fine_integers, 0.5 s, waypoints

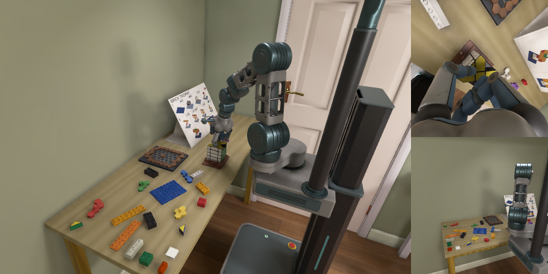R 396 -40 123, 21 -13 -97, 0 -99 14, 28, tips 0 -23 157, -23 0 97, 0 24 158, 14 0 132. Base. Camera 29 945 701, 35 -81 -47, -91 -42 4
39624,-4039,12345,29867,259,3212,2846,0,-2310,15673,-2272,0,9743,0,2436,15770,1376,0,13169,0,0,0

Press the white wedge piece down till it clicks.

39561,-4307,10680,29873,222,3131,3452,0,-2991,16114,-2337,0,9844,0,2501,15815,1602,0,12898,-5,0,9
